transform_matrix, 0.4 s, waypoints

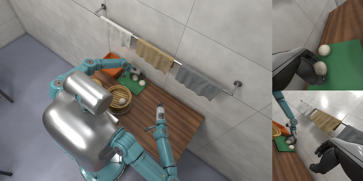R 417 -232 212, 51 29 -81, 70 41 58, 36, tips 15 22 124, 21 72 126, 4 72 126. L 624 117 27, 0 0 -100, -71 71 0, 47, tips 15 -15 124, 21 -76 125, 4 -77 125. Base. Camera -128 -382 1372, 42 27 -87, 62 -79 6
right matrix: -0.501 0.702 0.505 0.417 0.865 0.406 0.294 -0.232 0.001 0.585 -0.811 0.212; gripper: 0.036; thumb: 0.015 0.022 0.124; index: 0.021 0.072 0.126; middle: 0.004 0.072 0.126
left matrix: -0.705 -0.709 0.002 0.624 -0.709 0.705 -0.003 0.117 0.001 -0.003 -1.000 0.027; gripper: 0.047; thumb: 0.015 -0.015 0.124; index: 0.021 -0.076 0.125; middle: 0.004 -0.077 0.125
base: 0.000 0.000 0.000

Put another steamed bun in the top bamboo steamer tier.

right index: 0.021 0.072 0.125
left matrix: -0.694 -0.720 0.004 0.624 -0.720 0.694 -0.002 0.117 -0.001 -0.004 -1.000 0.047; gripper: 0.032; thumb: 0.015 -0.019 0.124; index: 0.021 -0.073 0.124; middle: 0.004 -0.075 0.125
